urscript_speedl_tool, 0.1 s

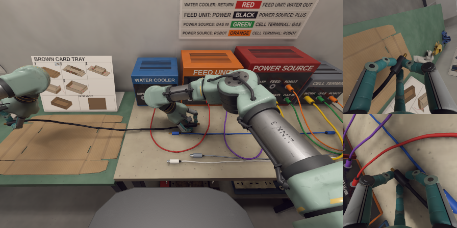R 94 507 445, 64 76 11, -75 65 -14, 29, tips 0 -23 147, 20 11 146, -20 11 147. L -592 402 365, -71 70 -8, -70 -71 -8, 16, tips 0 13 145, 16 -8 146, -15 -9 146. Base. Head 0 45. Camera 529, 0 71 71, 100 0 0

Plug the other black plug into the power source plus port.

speedl(in_tool([0.003, 0.004, 0.000, 0.00, 0.00, 0.00]), a=5) # right
rq_move(210) # right
set_thumb([0.000, 0.048, 0.001]) # right
set_index([-0.035, -0.021, -0.002]) # right
set_middle([0.044, -0.021, -0.001]) # right
speedl(in_tool([0.000, 0.000, 0.000, 0.00, 0.00, 0.00]), a=5) # left
rq_move(254) # left
set_thumb([0.000, 0.000, 0.000]) # left
set_index([0.000, 0.000, 0.000]) # left
set_middle([0.000, 0.000, 0.000]) # left
set_base([0.000, 0.000, 0.00])
set_head([0.00, 0.00])
